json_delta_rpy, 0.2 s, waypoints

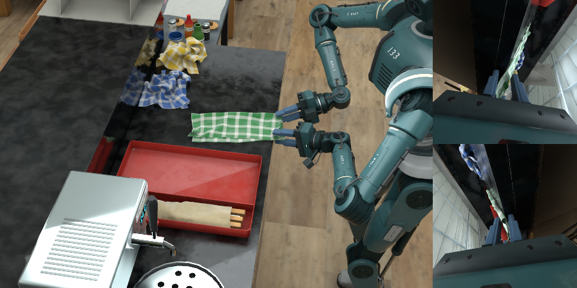R 415 -45 6, 91 31 -26, -28 0 -96, 17. L 414 52 4, 91 -32 -26, 28 1 96, 27. Base. Camera 393 1603 1359, 10 -73 -67, -99 -15 1

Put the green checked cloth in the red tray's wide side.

{"right": {"position": {"x": 1.4, "y": -0.1, "z": 0.6}, "rotation": {"roll": 0.3, "pitch": -0.4, "yaw": 0.0}, "grip": 0.11}, "left": {"position": {"x": 0.0, "y": 0.0, "z": 0.8}, "grip": 0.20}, "base": {"forward": 0.1, "left": 0.0, "turn_left": 0.0}}
